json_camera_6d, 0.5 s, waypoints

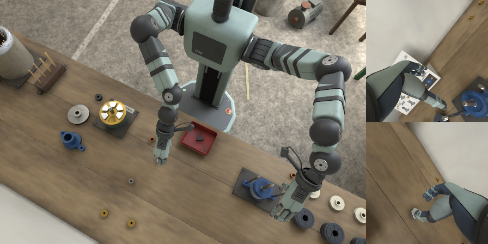R -69 131 931, -2 38 92, -29 88 -37, 36, tips 13 15 104, 20 63 105, 5 63 105, -8 34 56. L 293 237 723, -2 38 93, 47 -81 34, 81, tips 13 10 103, 18 -89 104, 3 -89 105, -11 -90 102. Base. Camera 994, 3 -38 -92
{"right": {"position": [-0.069, 0.131, 0.931], "rotation": [0.958, 0.270, -0.094, -0.286, 0.884, -0.371], "gripper": 0.036, "thumb": [0.013, 0.015, 0.104], "index": [0.020, 0.063, 0.105], "middle": [0.005, 0.063, 0.105], "ring": [-0.008, 0.034, 0.056]}, "left": {"position": [0.293, 0.237, 0.723], "rotation": [-0.882, -0.443, 0.163, 0.471, -0.813, 0.343], "gripper": 0.081, "thumb": [0.013, 0.010, 0.103], "index": [0.018, -0.089, 0.104], "middle": [0.003, -0.089, 0.105], "ring": [-0.011, -0.090, 0.102]}, "base": [0.000, 0.000, 0.000]}

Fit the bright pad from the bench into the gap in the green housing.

{"right": {"position": [-0.079, 0.136, 0.928], "rotation": [0.915, 0.378, -0.139, -0.402, 0.843, -0.357], "gripper": 0.036, "thumb": [0.013, 0.016, 0.104], "index": [0.020, 0.064, 0.105], "middle": [0.005, 0.063, 0.105], "ring": [-0.008, 0.034, 0.056]}, "left": {"position": [0.293, 0.237, 0.723], "rotation": [-0.882, -0.443, 0.163, 0.472, -0.812, 0.343], "gripper": 0.081, "thumb": [0.013, 0.010, 0.103], "index": [0.018, -0.089, 0.104], "middle": [0.003, -0.089, 0.105], "ring": [-0.011, -0.090, 0.102]}, "base": [0.000, 0.000, 0.000]}
